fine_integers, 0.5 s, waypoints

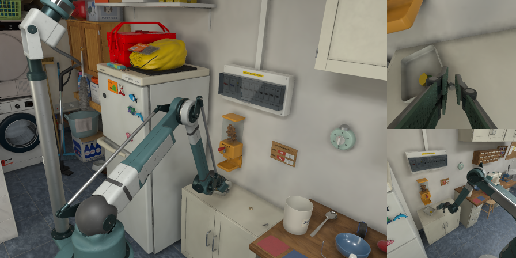R 1064 293 701, 70 20 -69, 1 -96 -27, 15. Camera -298 -848 1845, 63 69 -37, 75 -67 3
106444,29251,70083,-26715,1336,-10836,1487

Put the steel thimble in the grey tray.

114426,41134,70270,-26480,309,-10612,1125
